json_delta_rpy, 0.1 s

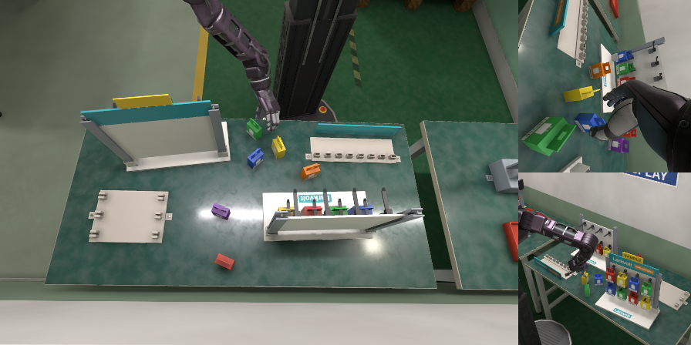R 295 -303 144, 27 -32 -91, 79 62 1, 53, tips 13 12 105, 17 80 107, 4 75 105, -10 78 102, -23 79 90. Base. Camera 746 -446 920, -33 11 -94, 20 98 4

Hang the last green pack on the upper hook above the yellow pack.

{"arm": {"position": {"x": -9.9, "y": 0.4, "z": -4.1}, "rotation": {"roll": 0.3, "pitch": 0.2, "yaw": -1.7}, "grip": 0.82, "index": {"index_x": 0.0, "index_y": -1.4, "index_z": -0.7}}}
